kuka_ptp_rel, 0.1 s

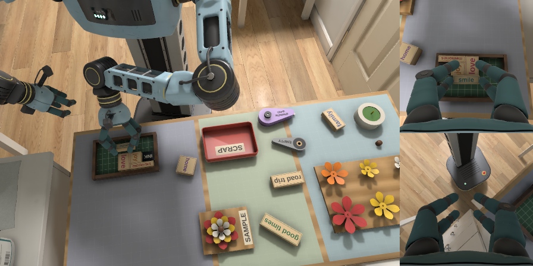R joints 91 69 -106 128 106 -79 -6, 289 -194 93, -37 21 -91, 49 87 0, 26, tips 19 -21 131, 19 21 131, -19 21 131, -19 -21 131. L joints 79 16 -103 119 -138 101 30, 409 20 80, 57 16 -81, 26 -97 0, 26, tips 19 23 130, 19 -20 129, -19 -32 131, -19 32 131. Torso joints 678. Base. Camera 703 312 825, -43 -9 -90, -12 99 -5

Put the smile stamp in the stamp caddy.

R: PTP_REL {A1 0.04, A2 0.04, A3 0.03, A4 0.03, A5 0.04, A6 -0.05, A7 0.00}
R: GRIP(25.8)
L: PTP_REL {A1 0.53, A2 -0.25, A3 -0.41, A4 -0.06, A5 0.42, A6 -0.30, A7 0.41}
L: GRIP(25.9)
